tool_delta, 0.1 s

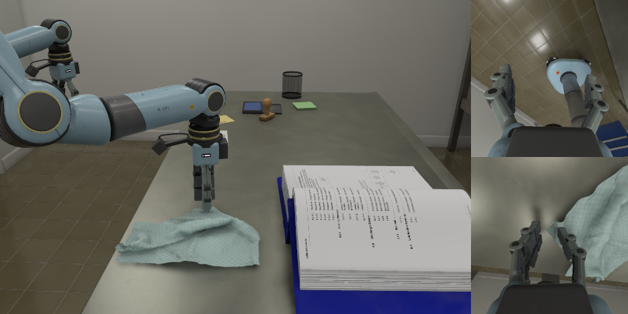R -67 455 800, -1 100 0, 17 0 -99, 28. L -515 386 1249, 0 100 0, 76 0 -65, 104. Camera 478, 0 40 92, 100 0 0

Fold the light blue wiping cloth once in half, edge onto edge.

R500500514500501501500 L500500500
